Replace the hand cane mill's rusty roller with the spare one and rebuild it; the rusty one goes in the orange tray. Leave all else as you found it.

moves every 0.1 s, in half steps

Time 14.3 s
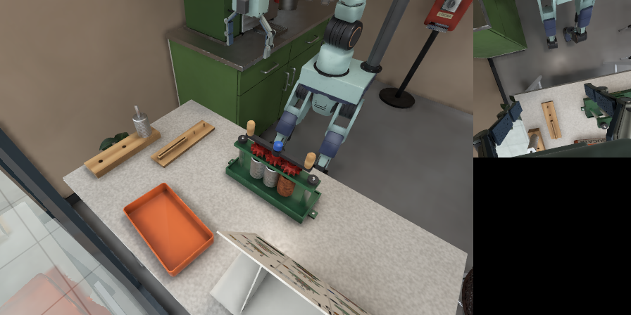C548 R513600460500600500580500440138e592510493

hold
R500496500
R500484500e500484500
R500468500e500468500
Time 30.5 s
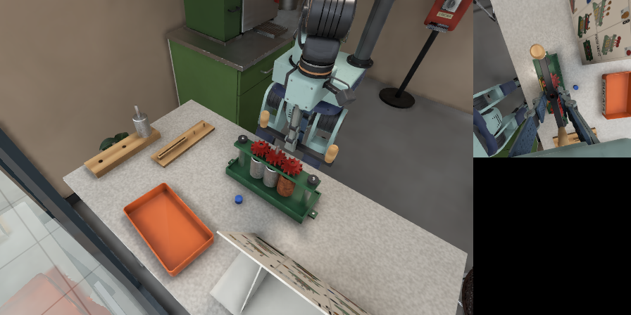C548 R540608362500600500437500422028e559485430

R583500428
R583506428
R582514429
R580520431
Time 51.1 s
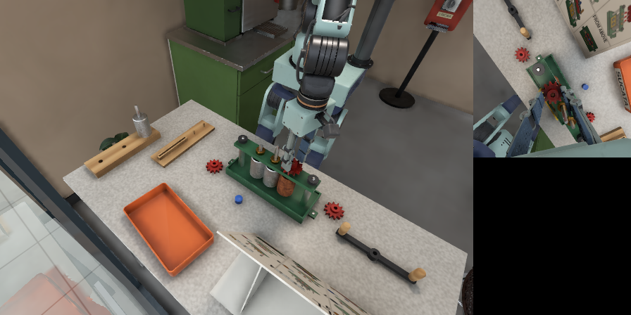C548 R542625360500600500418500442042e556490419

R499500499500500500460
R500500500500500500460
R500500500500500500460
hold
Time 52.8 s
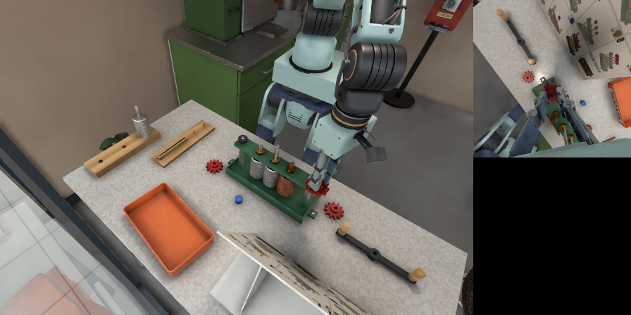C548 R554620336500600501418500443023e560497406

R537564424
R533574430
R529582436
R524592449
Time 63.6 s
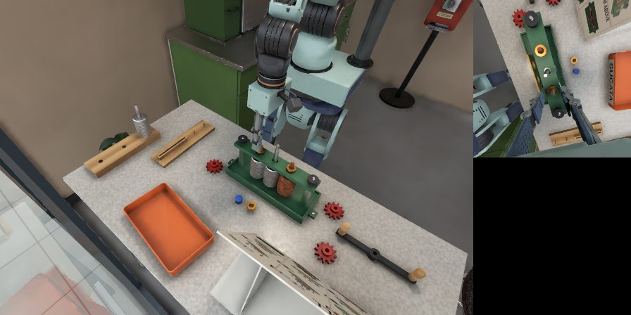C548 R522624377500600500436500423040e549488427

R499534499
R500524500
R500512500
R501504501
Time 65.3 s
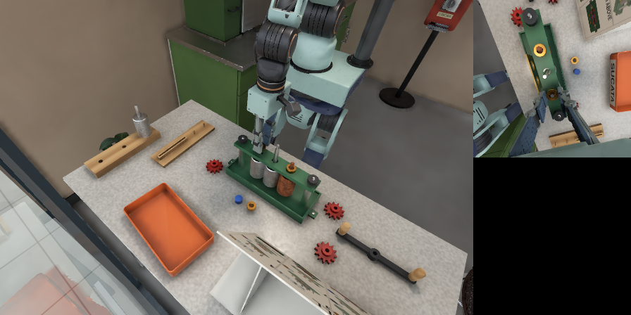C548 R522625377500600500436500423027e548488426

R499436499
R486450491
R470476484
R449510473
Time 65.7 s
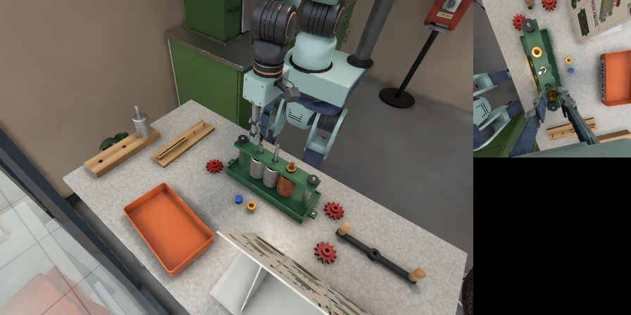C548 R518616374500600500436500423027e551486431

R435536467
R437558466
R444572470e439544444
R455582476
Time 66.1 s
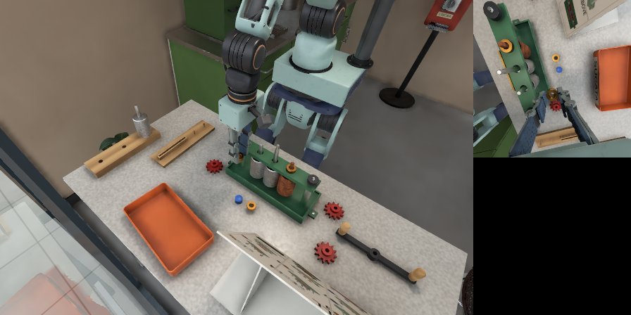C548 R505630367501600501436501423027e539494419

R461588481
R472592484
R481592488
R488586492
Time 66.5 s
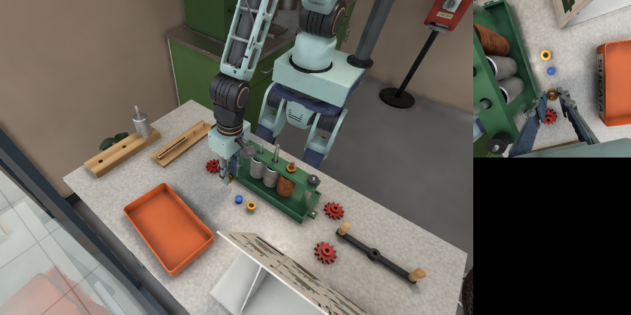C548 R499650364500600500436501423027e529506407

R494576497
R497556500
R500534500
R500514500
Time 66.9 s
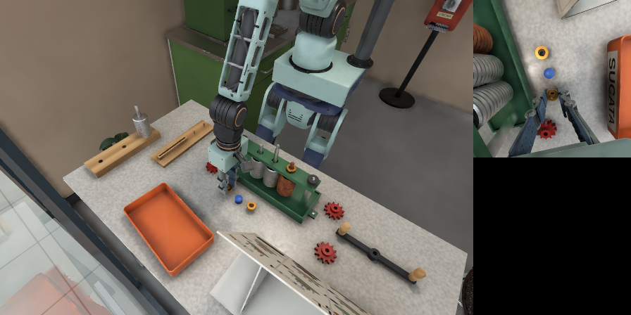C548 R498660364500600500436500423027e524514401

hold
hold
R500504500500500500513
hold
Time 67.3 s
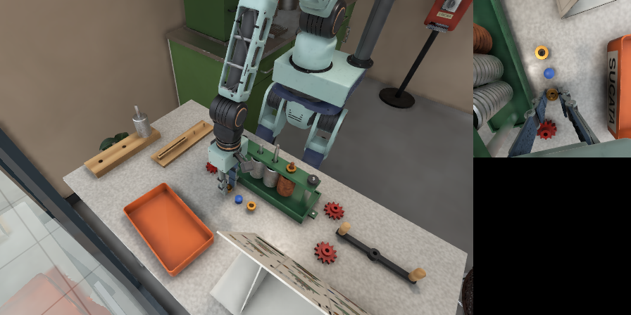C548 R498661364500600500436500423033e524515401

hold
hold
R501490501
R500474500
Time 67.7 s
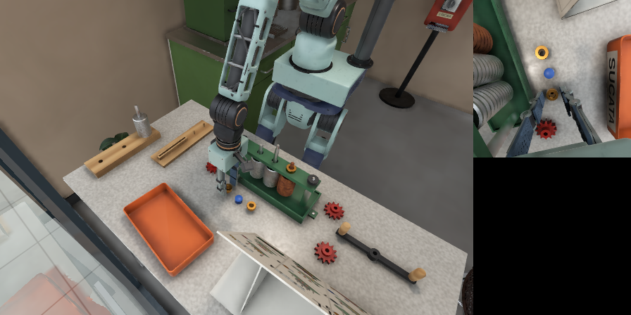C548 R498659364500600500436500423040e524514401

R503450500
R504426499
R507412499
R513404499e532446547
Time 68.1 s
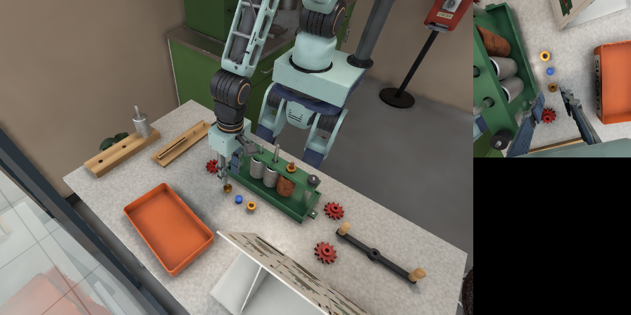C548 R499645364500600500436499423040e530505408

R521404500
R528406499
R540410496
R551418494
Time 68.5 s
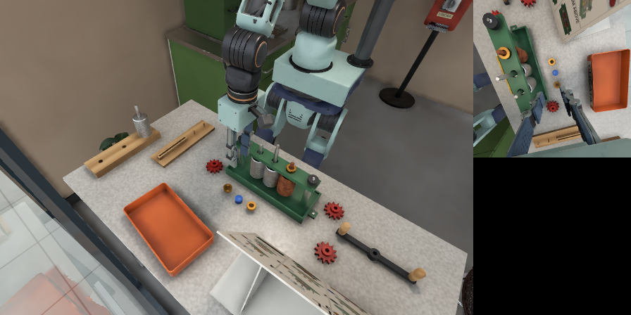C548 R507622363499600500436499423040e540494418

R564428493
R576442491
R585460490
R594480491
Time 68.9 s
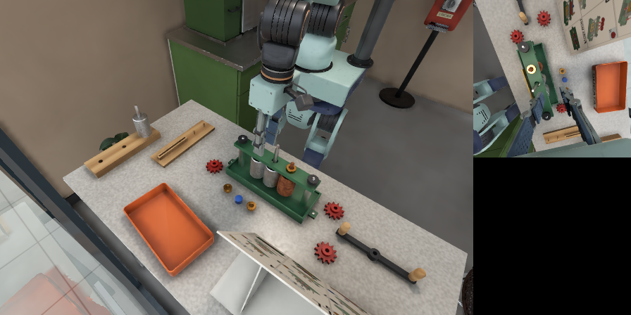C548 R521611362499600500436499423040e550488426

R594504491
R587530492
R567546494
R540552496
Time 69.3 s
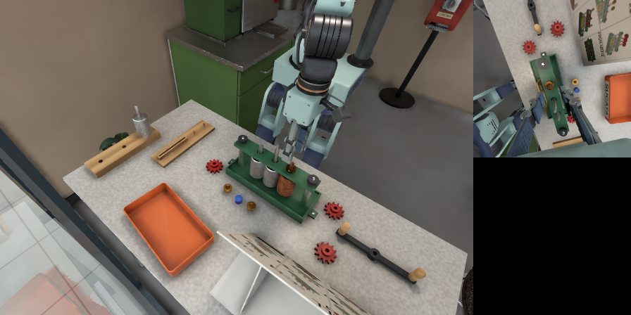C548 R541618360499600500436500423040e556487424

R517540498
R504518499
hold
hold
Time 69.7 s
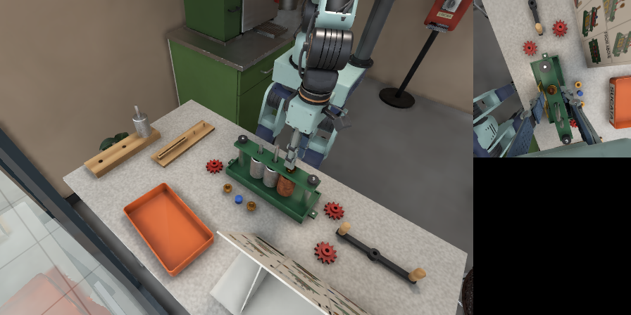C548 R542622360500600500436500423040e555489421

hold
R499530501
R500558503
R500548503
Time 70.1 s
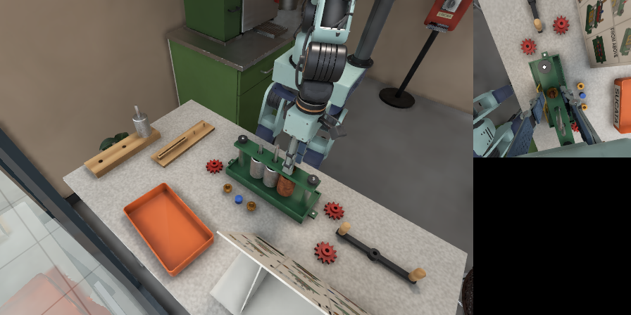C548 R542629360500600501436500423040e554491417

R500520500
hold
hold
R500500500500500500460
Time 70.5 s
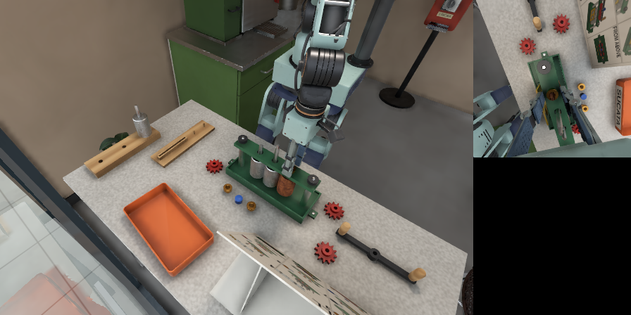C548 R542630360500600500436500423040e553492415

R500500500
hold
hold
hold
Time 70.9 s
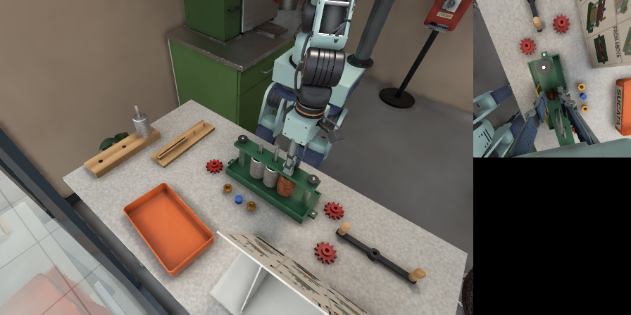C548 R542630360500600500436500423027e553492415

hold
hold
hold
R500482500
R500460500
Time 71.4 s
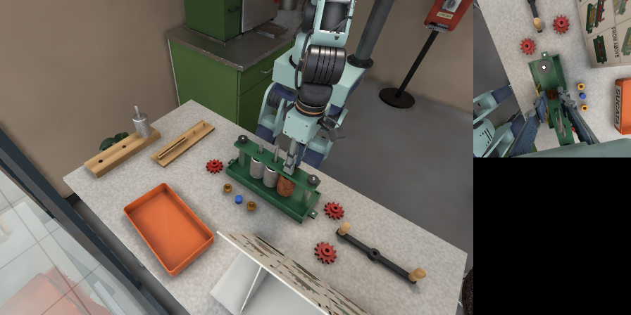C548 R542629360500600500436500423027e554491416

R500442500
R501434499
R512438486
R523450471
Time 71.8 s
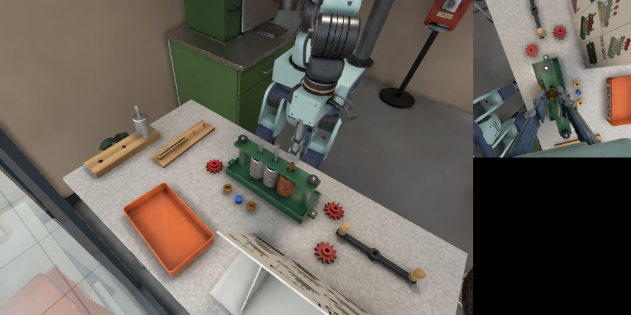C548 R543616359500600500436500423027e557487424

R540476448
R552506432e500522455
R555532429
R552550435499500499500
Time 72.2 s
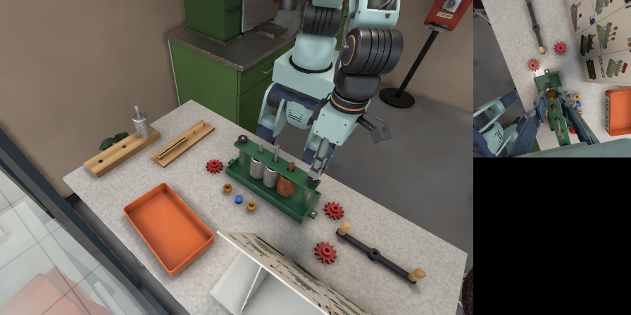C548 R554617345500600501436501423027e558492415

R544564444
R536576454
R530586462
R523590469
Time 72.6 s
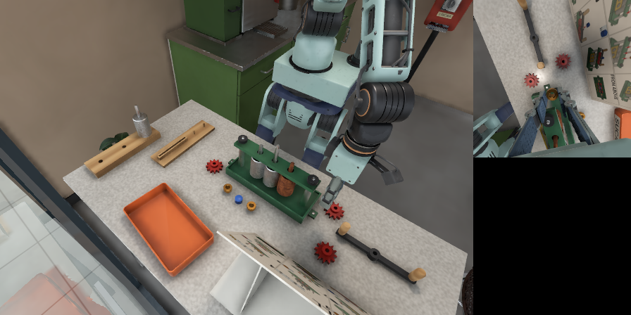C548 R562635335500600501436501423027e559502400

R518592478
R511592485
R506586492
R504576496
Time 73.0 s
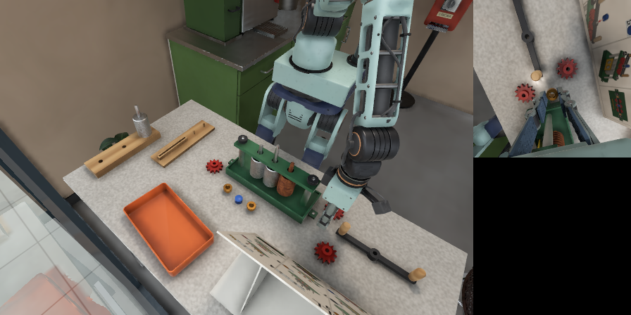C548 R565654332500600501436501423027e561514388

R501556499
R499534499
R499514501
R499504501
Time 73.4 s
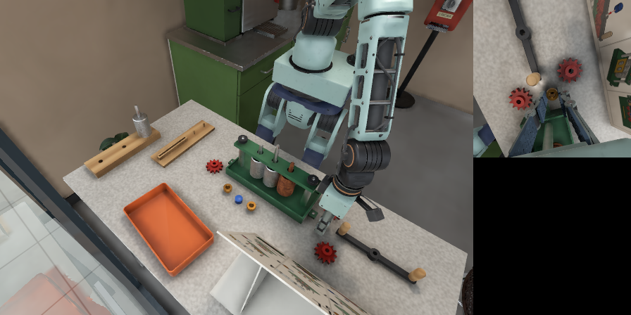C548 R565660332500600500436500423027e561519384

hold
hold
R500504500500500500513
hold
hold
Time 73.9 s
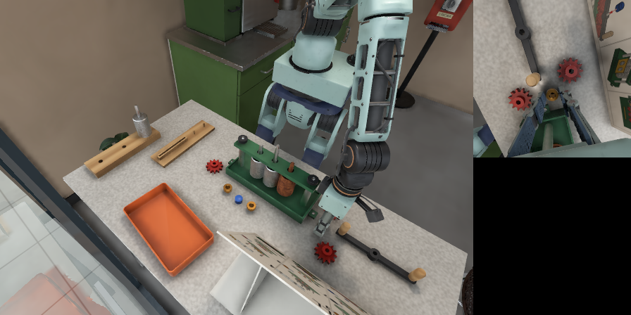C548 R565661332500600500436500423039e561519384

hold
R499490501
R499474501
R499450501500504500504e495468524
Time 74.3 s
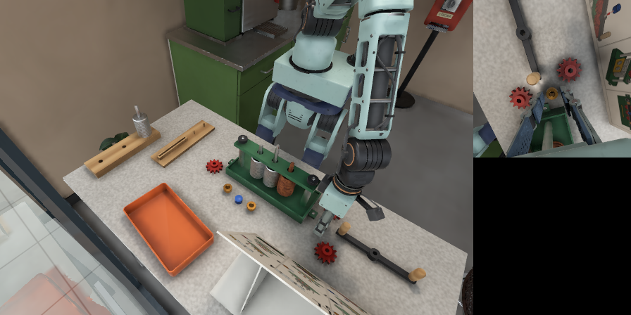C548 R565658332500600500436500423040e561517385

R499424501500512500500e497454538
R494406508500522500500e502442550
R489396515500526500500
R478394523501530499500
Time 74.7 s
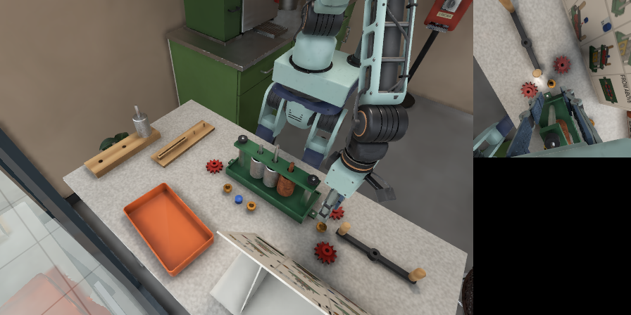C548 R564642333500600499428499431044e561505396

R469400531501534499500
R458406540503540500500
R452414551503544500500
R442430558501546499500
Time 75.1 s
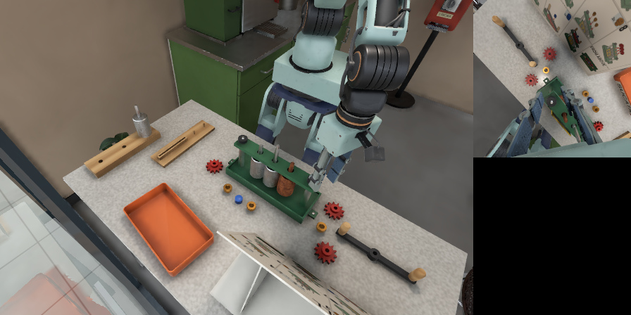C548 R556620341500600500412500453044e562493411

R433444566500546500500
R428458573501548501500
R425472575503550500500
R421486577501552499500
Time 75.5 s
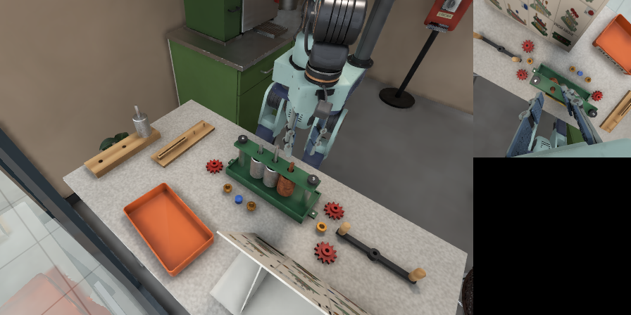C548 R539608357500600499400500493044e560486426

R419500578501552499500
R422512578503552500500
R424522577501554501500
R425536575501558501500
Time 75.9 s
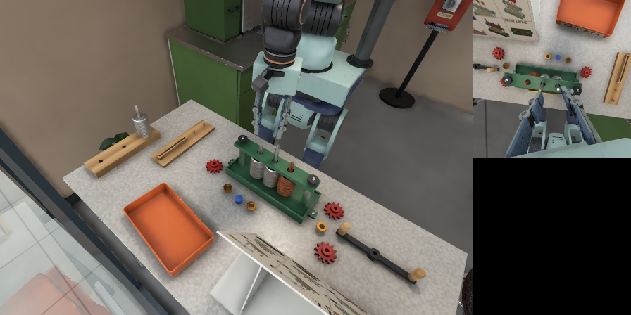C548 R522610374501600499405501533044e558484433

R430548571501562501500
R445554555503558500500e491514463
R464554535503550500500e506520444
R482540516501536501500e510516451
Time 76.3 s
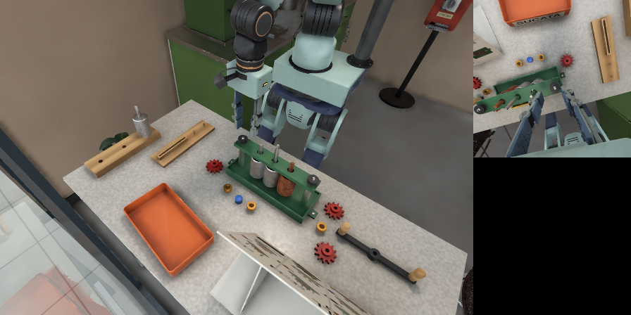C548 R510621387501600500428501569044e555487426

R493518507e508508476
Re504500496
hold
hold
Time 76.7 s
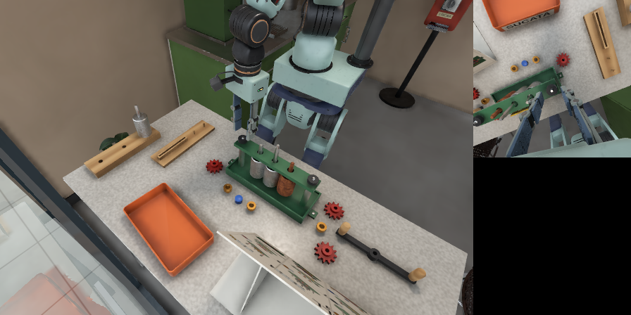C548 R509623388501600500433500574044e556488423

R500524497
R499544496e497520455
R499538496e501518459
R500516497499500501500e504510480
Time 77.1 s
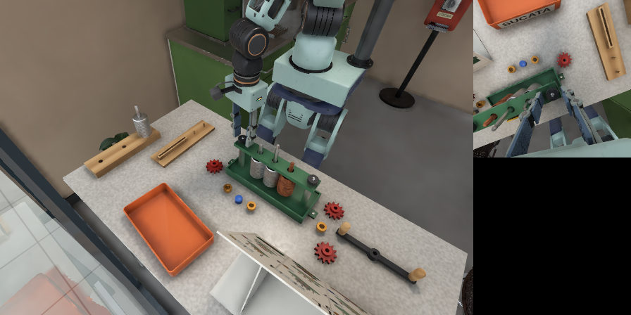C548 R509630387501600501433500574044e556491416

R500504500
hold
hold
R500500500500500500460
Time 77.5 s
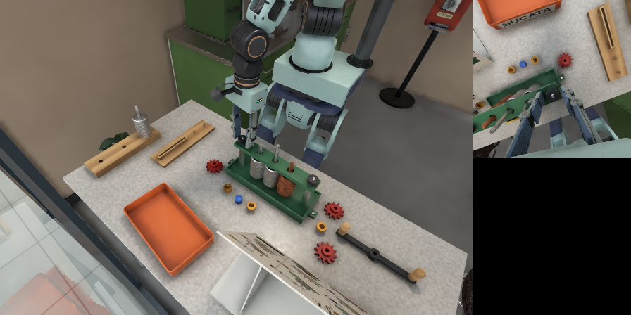C548 R509630387500600500433500574044e556491416

R500498500500500500460
R500500500500500500460
R500500500500500500463
hold
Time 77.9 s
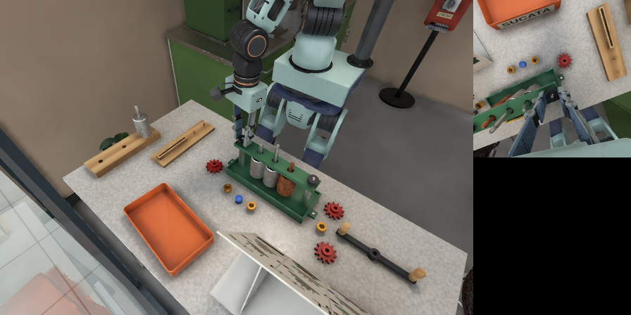C548 R509630387500600500433500574029e556491416

hold
hold
hold
R503500497500452500500
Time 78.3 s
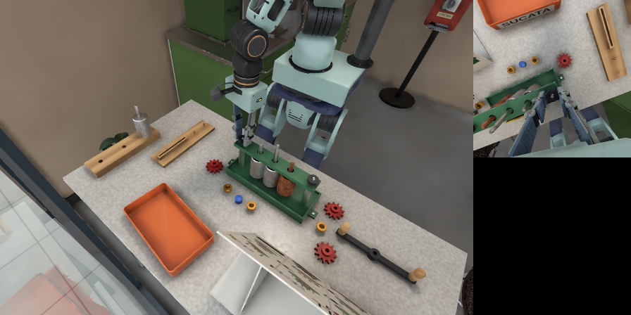C548 R509630387500600500430500572028e556491416

R503500497500402500500
R501500499500384500500
R501500499500384500500
R501500499501382501500
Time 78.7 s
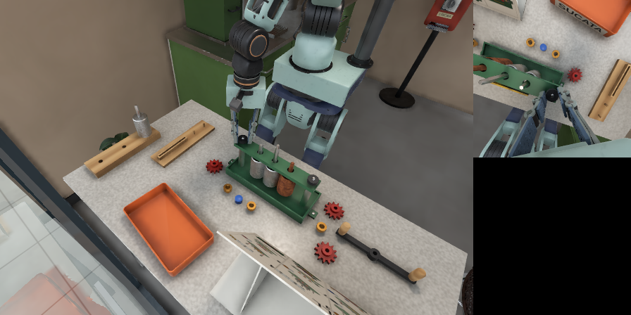C548 R509630387500600500400500494028e551490420

R501500499501382501500
R500500497500382500500
R499500499500384500500
R499500499500386500500
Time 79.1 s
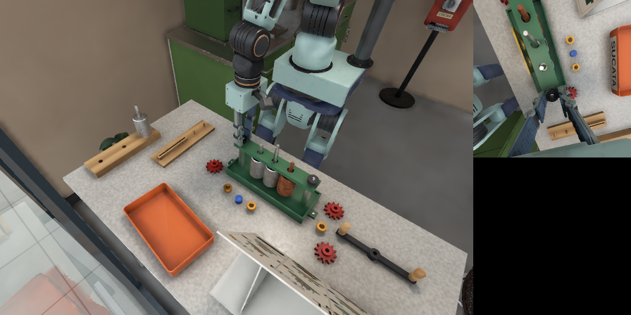C548 R509630387500600501441500419028e547490423

R499500499500384500500
R499500499500384500500
R497500497500384500500
R497500497500384500500
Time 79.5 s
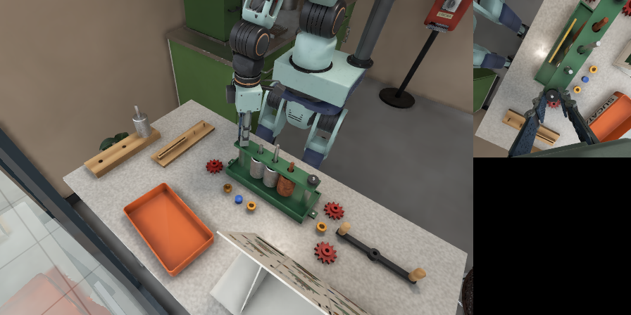C548 R509630387500600500525500403028e543489427

R497500497500384500500
R499500496500386500500
R499500496501386501500
R499500496501384501500
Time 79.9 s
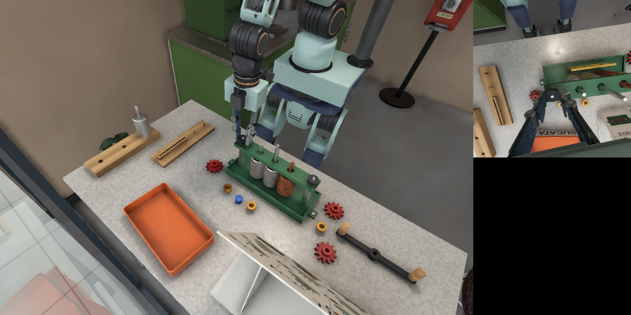C548 R509630387500600501590500457028e539489430

R499500496500382500500e475502520
R499500496499384501500
R499500496499384501500
R499500496499382501500
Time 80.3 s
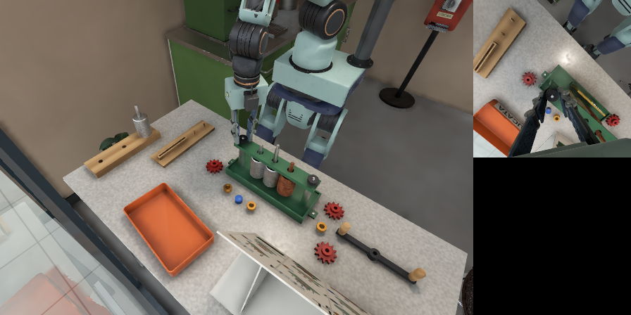C548 R509630387500600501591500542028e534490434

R500500497500384500500
R502498496500384500500
R502498496500382500500
R500496497500384500500
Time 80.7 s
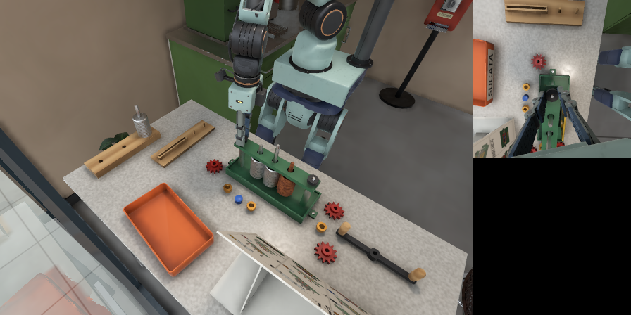C548 R509630387500600500526500597028e529491438

R501496499500386500500e469510528
R501494499500382500500
R501494499501384499500
R501494499501384499500
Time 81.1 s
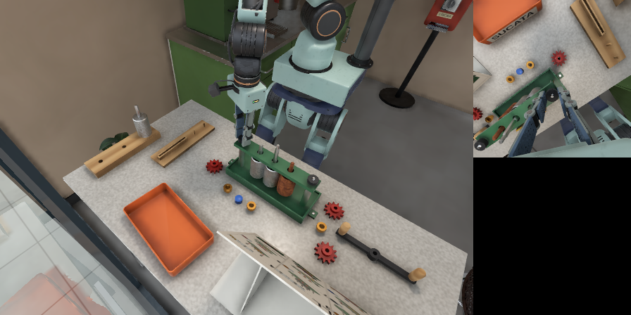C548 R509630387500600500443500582028e522494444

R501494499500392500500
R501494499500432500500
R501494499500476500500
hold
